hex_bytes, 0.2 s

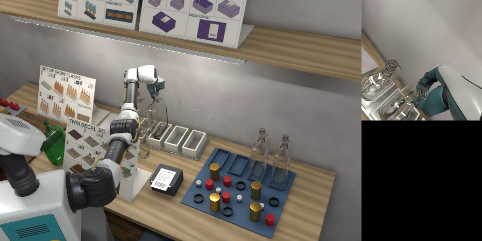R -212 1033 1417, 0 100 0, 14 0 99, 16, tips 15 31 124, 23 62 125, 5 62 125, -11 43 56, -22 42 51. Base. Camera 1328, -5 65 76, 100 8 0

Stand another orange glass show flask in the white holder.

8037FF8C6800800800FB9800800800800800800800800800800800800800800800800800800
